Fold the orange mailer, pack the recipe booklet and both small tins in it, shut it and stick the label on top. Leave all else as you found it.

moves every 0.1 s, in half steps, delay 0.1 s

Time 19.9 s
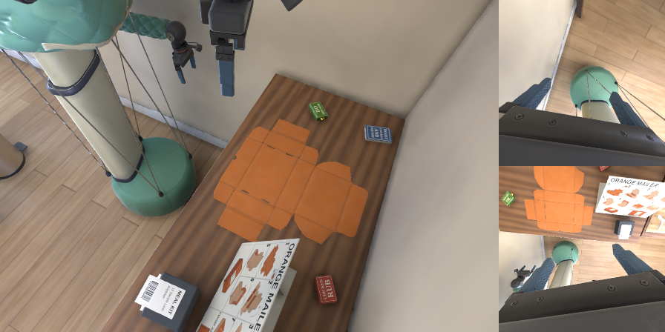C558 R497587352500600500486500401110e378515317 L437744530512599493468497405110e317696589

hold
R498496504
hold
R496498500
R493500493
R491502489498502498500
R490502487498502496500
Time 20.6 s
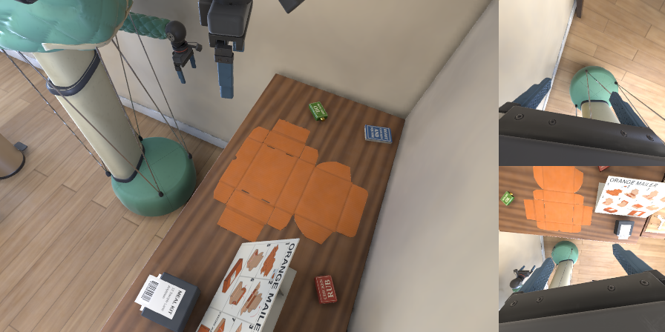C558 R497587351500600500486500401110e377516316 L437744531512599493468497405110e317696589

R488504482
R487508478498502496500
R487512476498502496500
R485514474498502496500
R485516472499502494500
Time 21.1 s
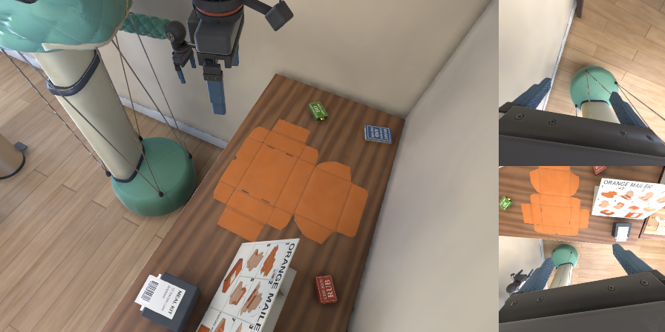C558 R494590344504600499484500401110e371521313 L437744530512599493468497405110e317696589

R484520470499502494500e472540481
R482524470499500494500e472540482
R482528470499500494500e470544480
R483530472499502492500
R485534474499500492500
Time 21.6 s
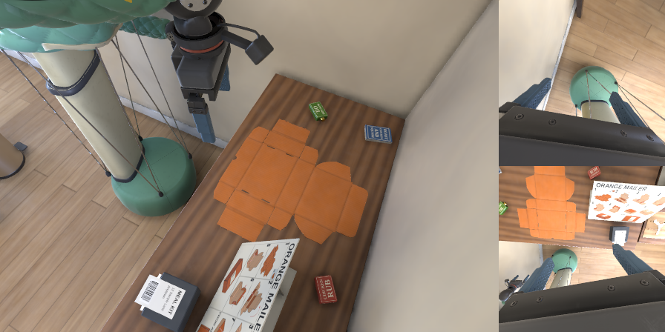C558 R490598335510600498483500401110e363532308 L437744530512599493468497405110e317696589

R487540476499500492500
R488542480499500492500
R492546485499498492500
R495548491499496492500e482578482
R500550498499496490500e488582484
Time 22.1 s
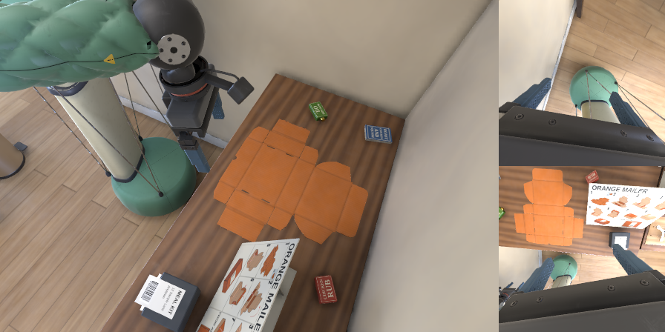C558 R488610329518598498484501401110e356549303 L437744530512599493468497405110e317696589

R505552505499496490500e494588485
R511550511499494490500e498592486
R516552520499492490500e503594488
R522552531499490488500e515594492
R527552540499490488500e521596496
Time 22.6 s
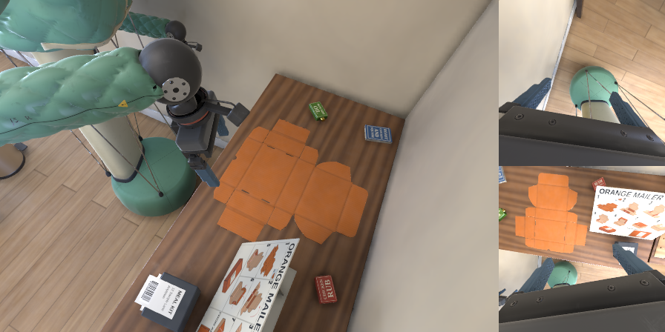C558 R491625331527596500490502401110e355573299 L437744530512599493468497405110e317695589

R531550546501492490500e527590497
R530554552503496492500
R531554560507498495500e543592507
R528560566510500501500e549590510
R526562568511504505500e553582512
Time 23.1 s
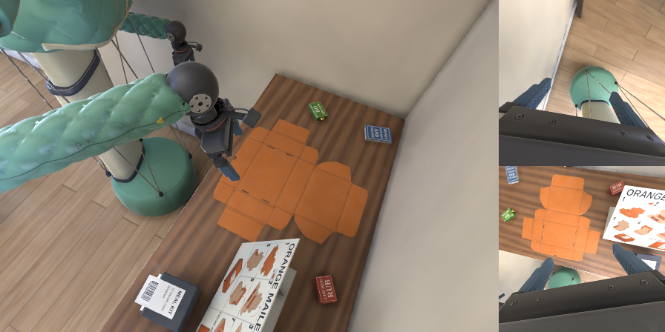C558 R499641345533594505495507400110e363599299 L437743531512599493468497405110e317696589

R525562576511506507500e555582515
R527556580509506507500e560576519
R528552586509504507500e566574524
R527548594509502509500e573572529
R526542598507502509500e573566531
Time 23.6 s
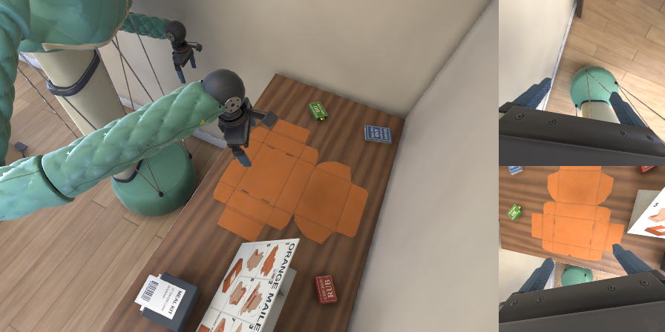C558 R508658366527595513490516402110e379620304 L437744531512599493468497405110e317696589

R524540602507502509500e575560533
R522538601507502511500e576554535
R518534605505502511500e580552542
R516528605503502510500e577546544
R514524602503502512500e577538544
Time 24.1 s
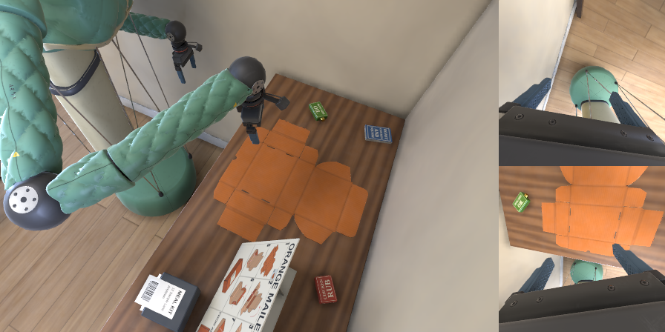C558 R514669393518597517486520403110e400636313 L437744531512599493468497405110e317696589

R510522602501502512500e579534546
R508518600499500510500e575530547
R506514599499500508500e575526549
R505508595497500508500e573520549
R503506593495498507500e572516551
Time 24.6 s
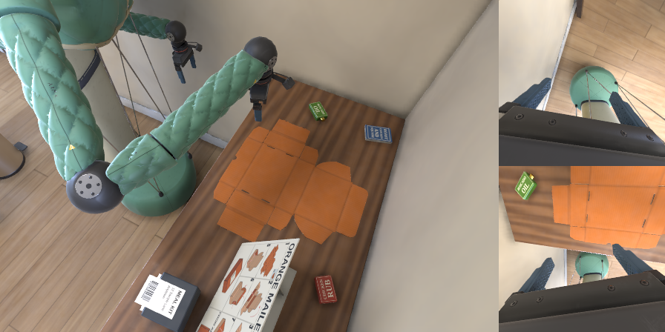C558 R517675420508598517483518403110e421645326 L437744531512599493468497405110e317696589

R501504589495498507500e568512551
R500502583495498505500e565510548
R499500576494498503500e561506548
R495498574494498503500e557504547
R496496570494500503500e553502545
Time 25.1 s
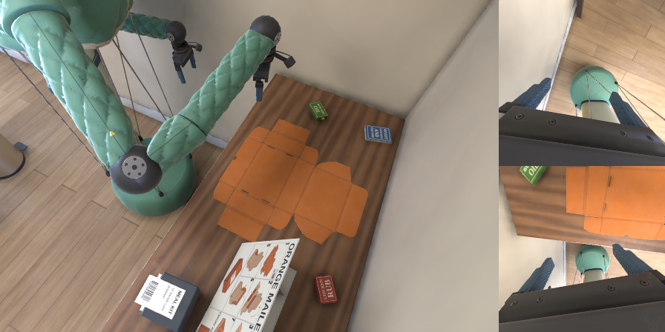C558 R518677443502599511484512402110e439648339 L437744531512599493468497405110e317696589

R494498564494500503500e549500542
R493496560494498501500e547498542
R494496554494498501500e542498539
R492496547494498501500e538496537
R493494541494498499500e532496532
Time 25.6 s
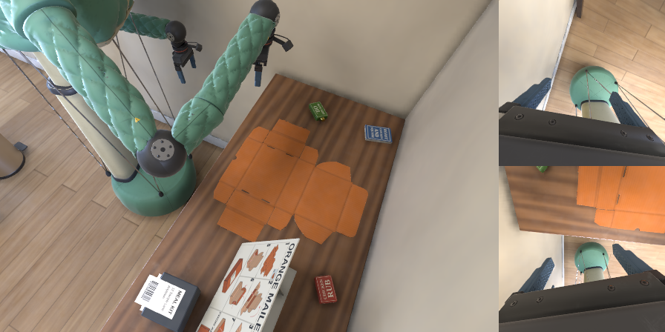C558 R517677459500600505485505401110e452648350 L437744531512599493468497405110e317696589

R494496535494498499500e529496528
R494494530496500500500e525496525
R495496526498500500500e520496521
R496496520498500500500
R496496514498500500500
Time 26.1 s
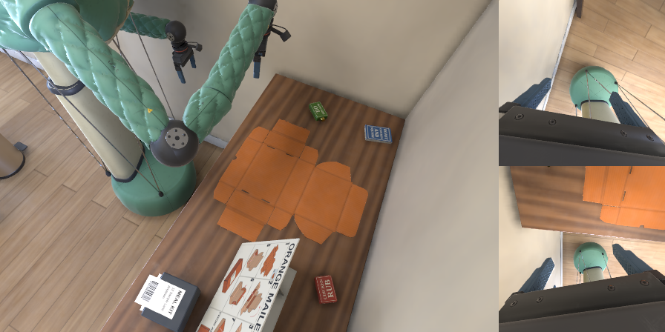C558 R516676467500600501486501401110e458646357 L437744531512599493468497405110e317696589

R497496510498500500500
hold
hold
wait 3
R496496502
hold
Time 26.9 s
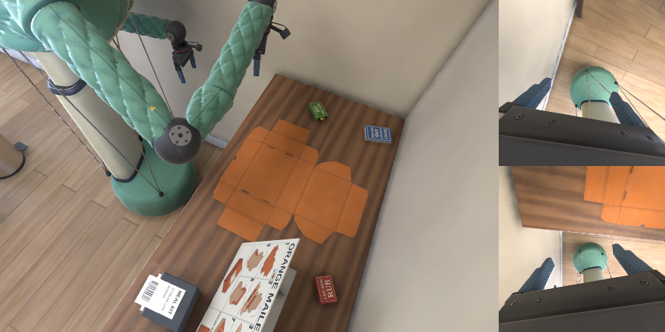C558 R515676468500600500486500401110e460646359 L437744531512599493468497405110e317696589

R496496502
hold
hold
L536464486497498477487
L574428475493494457475
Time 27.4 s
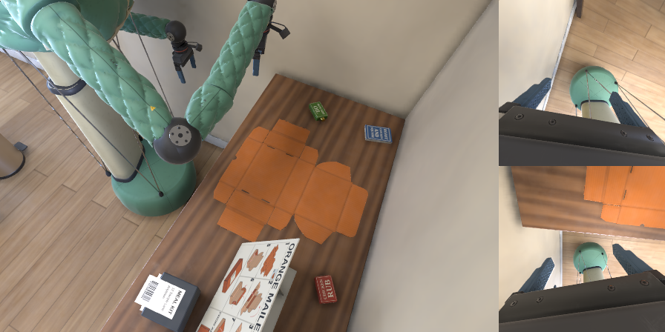C558 R515676469500600500486500401110e460646359 L438743530514599493468498405110e317696589

L584416472492492451500
L586414470492492449477
L588414468492492447500
L586414470492494447488
L586414472492494449500
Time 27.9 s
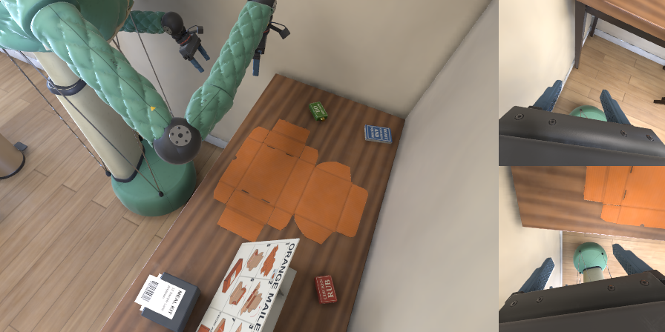C558 R515676468500600500486500401110e460646359 L462720522558581489475504403063e318698583

L580420473494494453500
L549450482496496469500
L515482494497498488500
L500496502
hold
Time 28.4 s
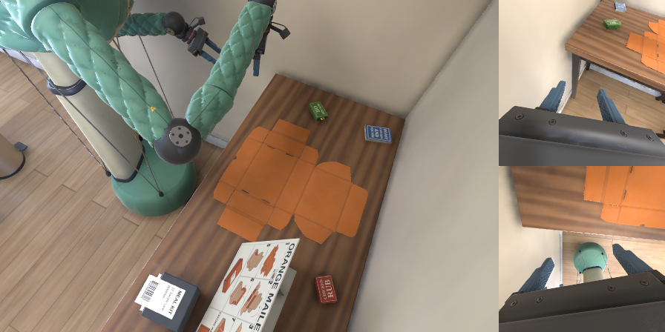C558 R515676468500600500486500401110e460646359 L475707517578562489480507402061e321702575

hold
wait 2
L498498502
hold
hold
B500499499
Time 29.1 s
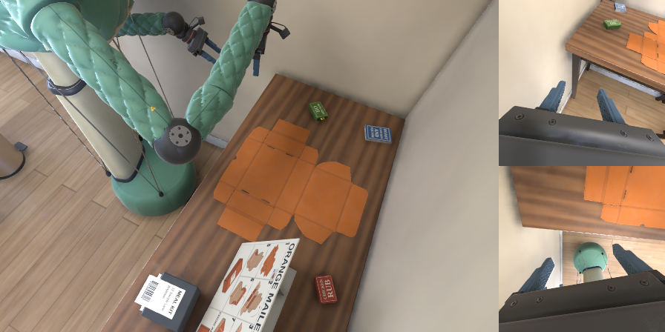C558 R515676468500600500486500401110e460646359 L475707517578562489480507402061e320701575

B502495498
L498498502 B503488496
B505482493
B506476490
B508471488
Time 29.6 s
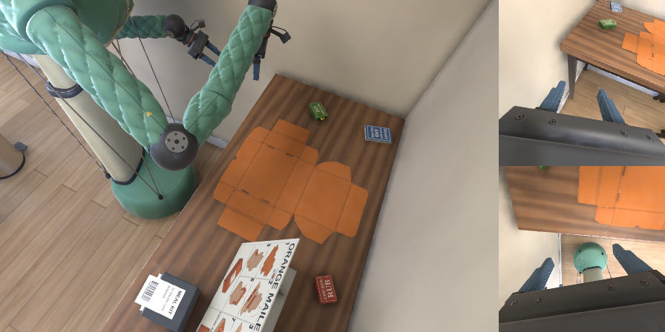C558 R515676460500600500484500401110e459646353 L476707510578562487479506403061e322701571

B509466487
B510461484
B511456482
B513452481
B514448480
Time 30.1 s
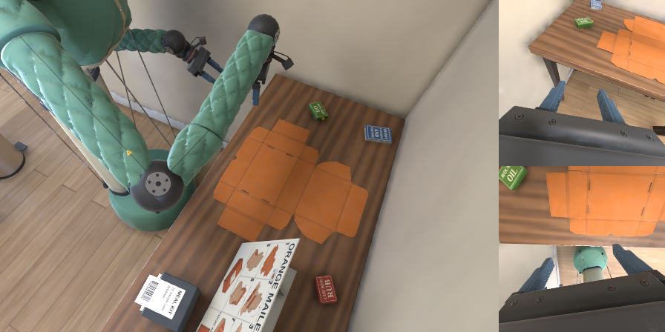C558 R515676429500600500478500402110e453646327 L479708481577562483473506404061e328701553

B514446478
B514444477
B515443477
B515441476
B515439475
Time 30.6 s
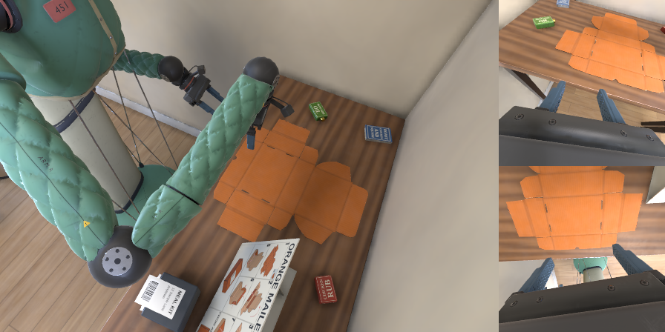C558 R512676384500600500470500405110e441646289 L480707439575562476465507407061e336701524

B515441476
B515442477
B515443477
B514446478
B513447479
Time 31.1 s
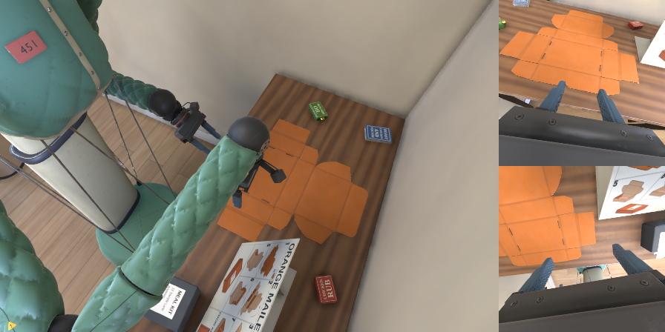C558 R504676337500600500462500408110e425646249 L477707395573562470457507410061e341701493

B512452481
B512455482
B511460484
B509465486
B507471488
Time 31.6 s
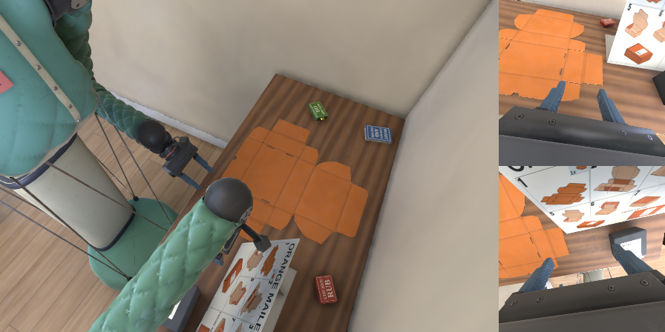C558 R495676302500600500455500410110e410646218 L473707362570562465451507413061e344701468

B506476490
B505482493
B504488496
B502495498
hold
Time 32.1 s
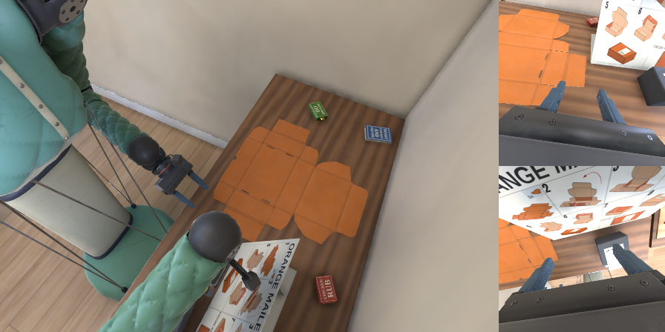C558 R491676288500600500453500412110e402646205 L470707348569562463448507415061e344701456

hold
hold
hold
hold
hold
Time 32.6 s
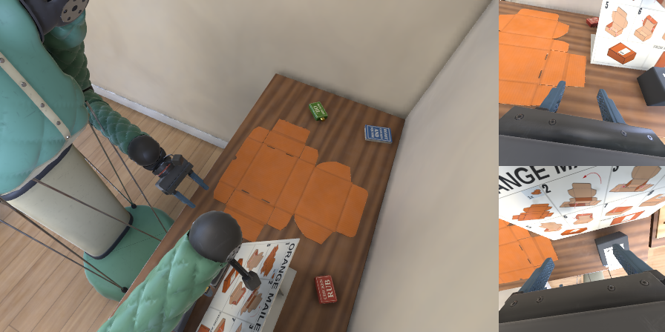C558 R491676289500600500453500412110e401646204 L470707349569562463448507415061e344701455

hold
hold
R500496504500500500474 L546502518508510503495
R498496504500500500460 L591506531515522508490
R502500504500500500460 L614508538519528510500
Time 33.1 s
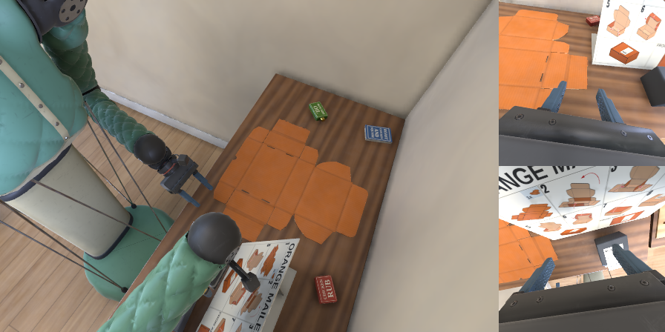C558 R490675288500600500453500412098e402646204 L476708350566564462444509418051e350703458

R503500504500500500460 L610508538519526510495
R498498502500500500464 L608504537519526508500
R494496499500500500461 L603504535519526508495
L605504535519526508500
R498494504500500500489e510494501 L607504533519526508495
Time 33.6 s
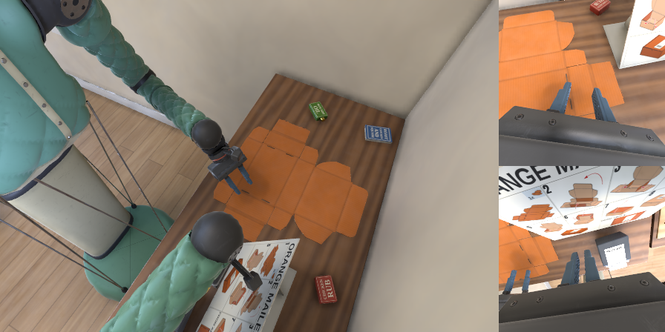C558 R491676289500600500453500412008e401646204 L507711360550577460424517437041e400703476

R519496528498500500500e543468509 L607504533519526508500
R542498555496500502500e578450524 L607504535519526508495
R557498577494500503500e601448545 L610506538519526508500
R562500590494498503500e608450557 L609508535519526508495
R564506590494498501500e600470571 L607504535519526508500
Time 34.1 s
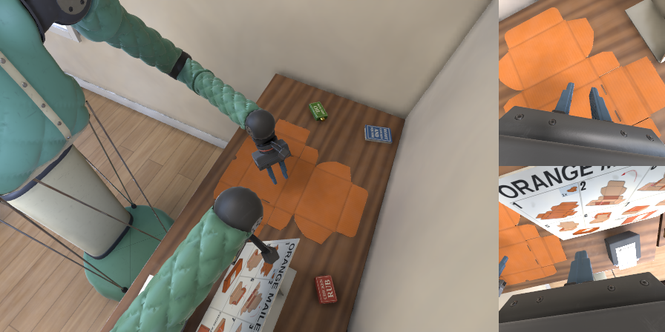C558 R501676302498600497453496412000e416638209 L537713369534587464410519461026e437691485

R558520584496500502500e585496583 L603502533519526508495
R551542575496500503500 L601502530521526509500e601462468
R544562566494498503500 L603502533519526508495e598464459
R536584555494498501500 L607504533519526508500e596464453
R529596544494500501500 L609502533519526508495e593462445
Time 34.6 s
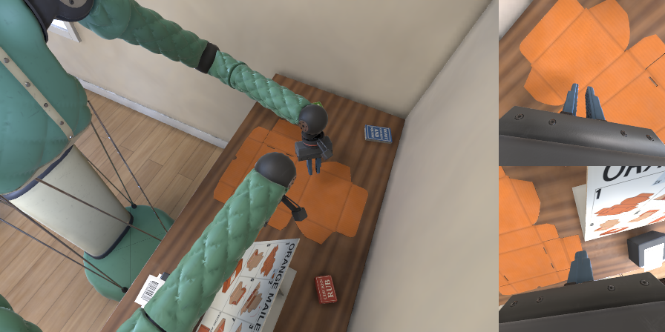C558 R517688323494599490455489412000e437636229 L567716379518595474402515488016e464678481

R524602535494500501500 L607504533519526508500e592462437
R522604533494498501500 L607504533519526506497e589462430
R519600528496498502500 L607504533521526507500
R513594524496500502500 L607504533521526507495
R505580511 L603508533519526506500
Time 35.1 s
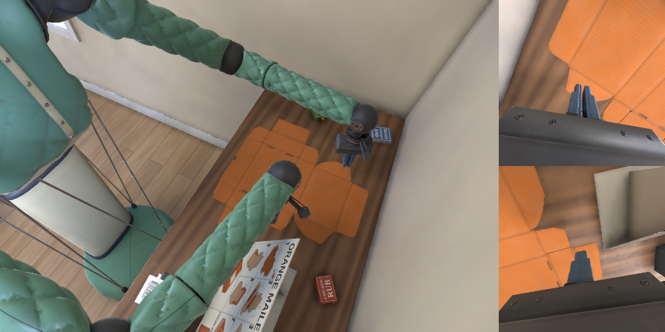C558 R524716333492599485455483412000e443646246 L598718388505599490401506516000e487667468

R500560504 L593518529517524506500
R498532498 L554534517512514503500
Re506502513 L518546504
L498536502
R496494502
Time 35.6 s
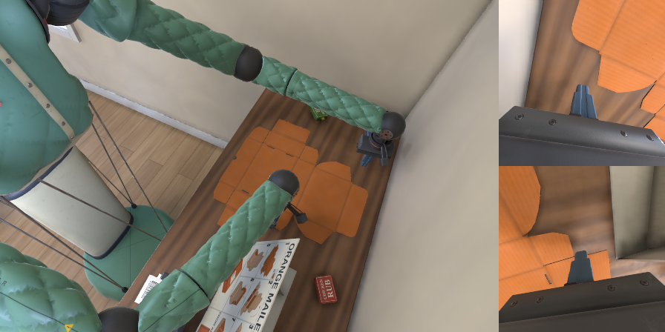C558 R525728334492598484455482412000e442652252 L615728394499600499404499529000e501660452

hold
hold
hold
hold
L496494498
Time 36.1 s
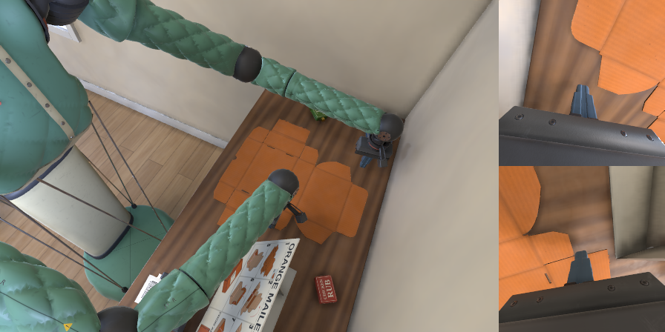C558 R525728334492598484455482412000e443651252 L615728394500600499404500529000e501661451

R496496498 L495492495
hold
R496496498
hold
hold
R498520500
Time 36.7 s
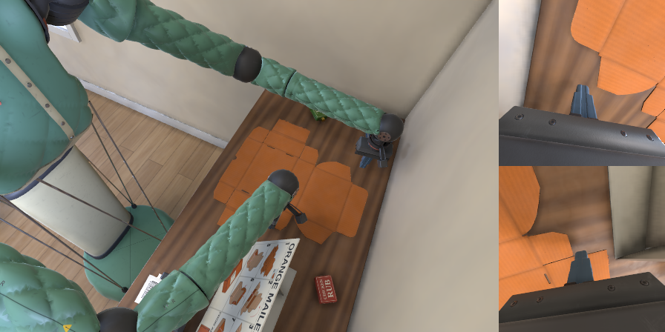C558 R525727333492598484455482412000e442651251 L614728393500600499404500529000e501661451

R498542502
R496542502
R500526504
R506512515
R511502527
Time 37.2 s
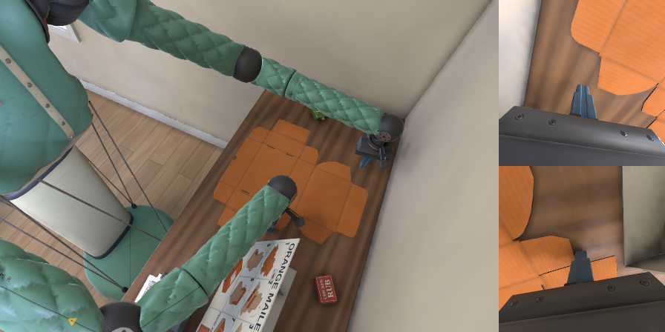C558 R525736334491598484455482412000e441655254 L614728393500600499404500529000e501661451

R516502536e524498551
R518500538e524496551
R518500538e522498551
R516500536
R507500523
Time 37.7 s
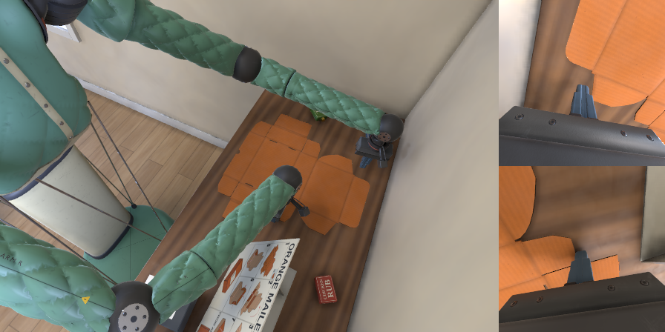C558 R530736343492598484455482413000e446654263 L614728393500600499404500529000e501661451

R501494512502498498510
R495456507500498496507
R490420515499498492526
R490430553498494480500e517478512 L494492497
R489468593498488469539e519492543
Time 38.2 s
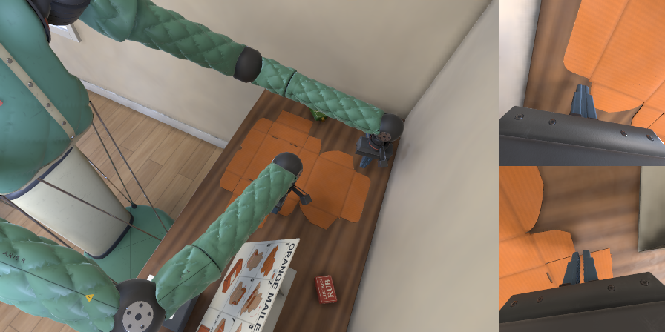C558 R530726349497599483456484412019e448652264 L614728393500600500404500529000e501661451

R488486615494486463500e521500563
R490490616494488463522e520504569
R492490614496488463500e519504573
R490490618497486461523e519502579
R491488612494486463500e516502583
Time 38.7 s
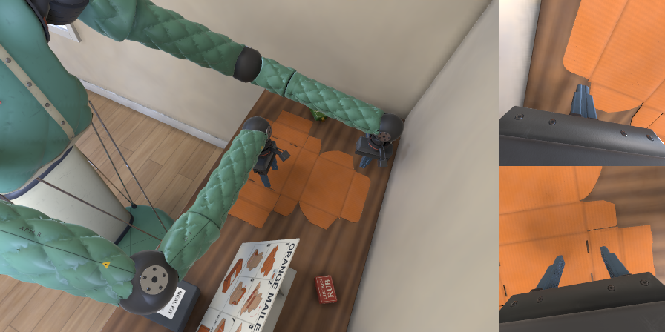C558 R528723379532593481463494407079e453651277 L614728393500600499404500529000e501661451

R488492613496486463515e513504590
R490512596498488469500e506510583
R491526573497492475500
R495522542498496486500
R497504512501498494500
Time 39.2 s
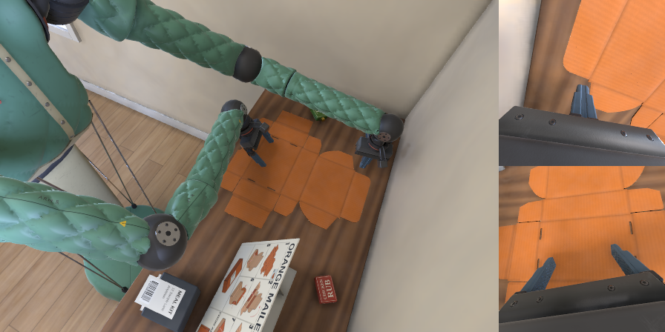C558 R526726405558579482472499404105e455653297 L614728393500600499404500529000e501661451

hold
hold
R495522505500498500500 L495506507
R494544513500496500500 L494518515500498500500
R495536511e493514527 L494526517
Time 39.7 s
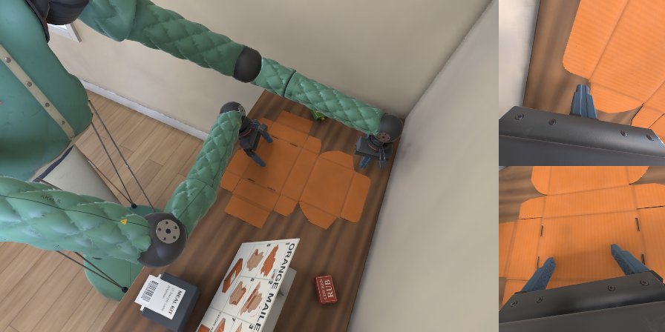C558 R526730406559579484473500404105e454654299 L614729394500600500404500529000e500661451

R496516502 L496522516500498500500
R496510498 L497512508
R496508498
hold
hold
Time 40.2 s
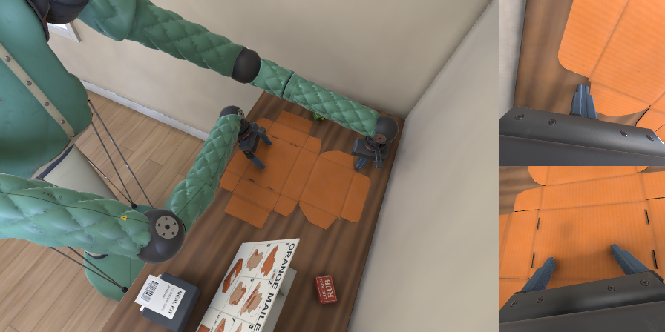C558 R526734407560578484474500403105e453657301 L614734396500600500404500528000e499662451

R498506498500500502500 L498496502
hold
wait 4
L496494502
hold
hold
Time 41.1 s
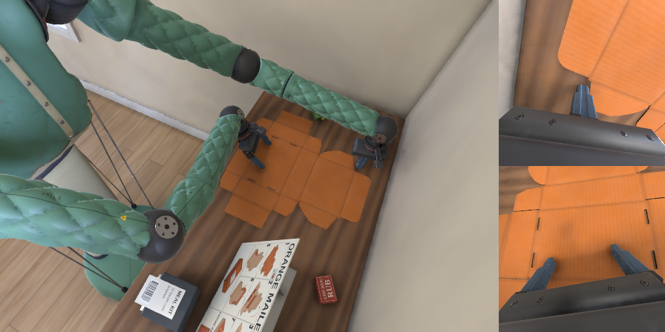C558 R526734407560578484474500403105e453657302 L614734396500600500404500528000e499662451

hold
L498502500
R496508498 L498508500
L498512498
L496512500
L492504503
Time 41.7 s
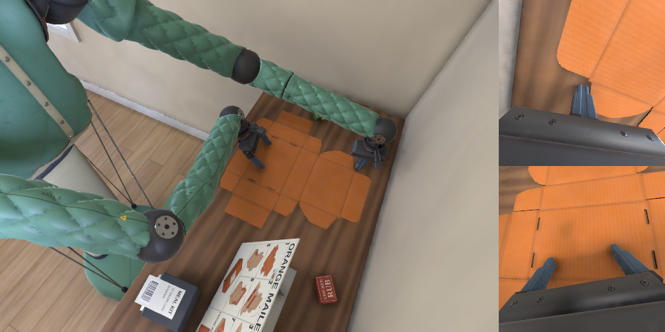C558 R526734407560578484474500403105e453657302 L614736396500600500404500528000e499662450

L485500506
L481500508
L481498508
L485494506
L490490503500500502500
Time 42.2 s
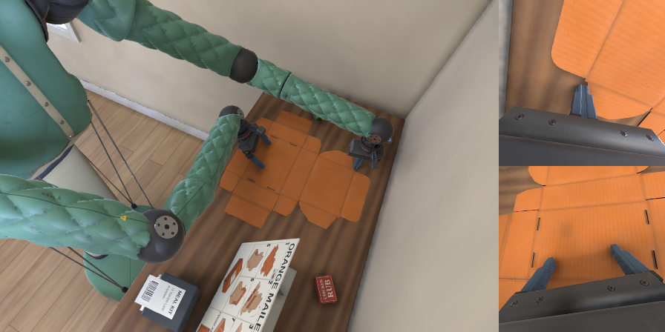C558 R525734408560578484474500403105e453657302 L612737398500600499404501528000e498663453

L492488501491500507500
L492486501480500512500
L492486501472496515500
L490484503470492518500
L488480503476484519500
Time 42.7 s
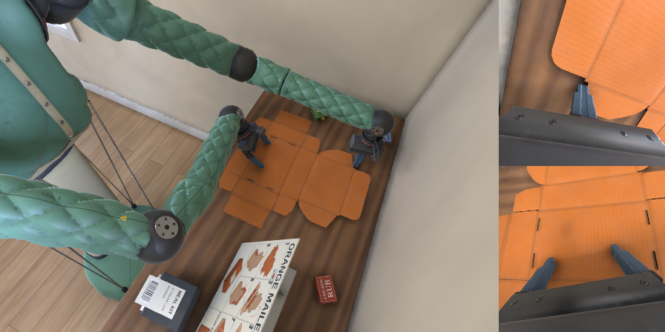C558 R525734408560579484474500403104e453657301 L611734398494599486404498526000e497664454

L488476503481476520500
R503508494497502492500 L488476503487472525500
R503506494494502481500 L485474504490472529500
R503506494495500477500 L485472504493482527500
R500504496494500479500e490516517 L483468504495496522500
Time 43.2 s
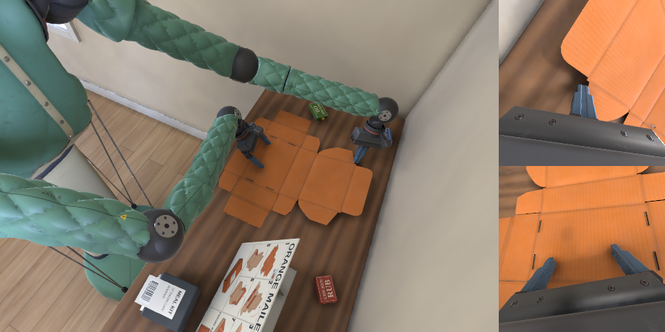C558 R525734408565574482474500403104e452657302 L609729399480592467402482507000e498663452

R500506496495500487500 L481464504495502522500
R498506498498500496500 L479460506495504524500
R498506496 L477456505499504524500
L475454507501504524500
R498510498e489518511 L471452511506504521500
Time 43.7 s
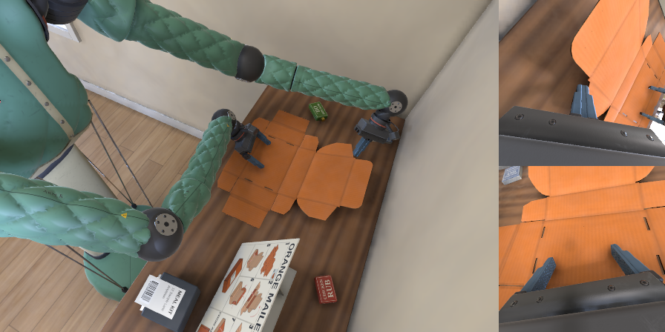C558 R525734408572566481474500403105e451659303 L606720400462585464408462507000e503659449

R498514498e483526510 L468450514508504519500
R496516498e487522510 L462452516510506519500e522468501
L457454519510506517500e520460521
L455454525503508508500e504464549
L454458527494510499500e492470566
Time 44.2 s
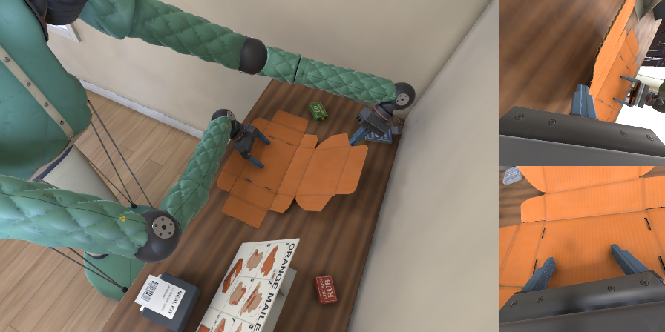C558 R525734408573566480474500403105e449662303 L597708404446579471416446508000e504653454

L468474518e495480538
hold
L497498496498502500500
L498498496
hold
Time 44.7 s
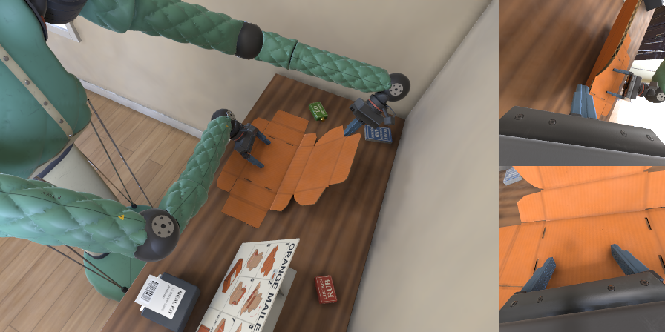C558 R525734408573566480474500403105e449662303 L591703408445579472417447514000e502649466

hold
hold
Le513486490
Le520470498
R499516494 L498496500e520460502
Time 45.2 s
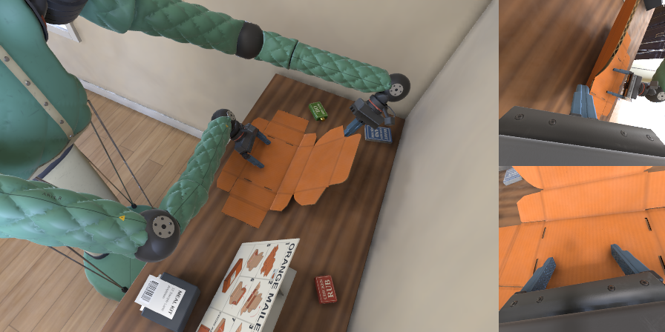C558 R525734408573566480474500403105e449662303 L591703408445579472417447514000e502648467

Le522460499
Le523460497
Le523460495
Le521464492
Le519466490
